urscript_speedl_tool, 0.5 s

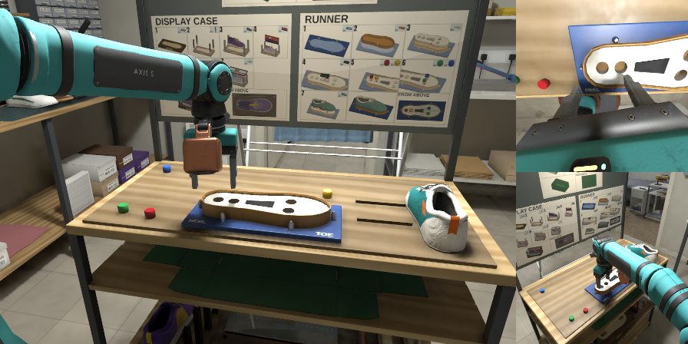R -103 324 756, 1 100 -1, 100 -1 -2, 76. Camera 423, 0 37 93, 100 1 0

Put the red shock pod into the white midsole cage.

speedl(in_tool([0.019, -0.232, 0.038, 0.00, 0.01, -0.50]), a=5)
rq_move(79)
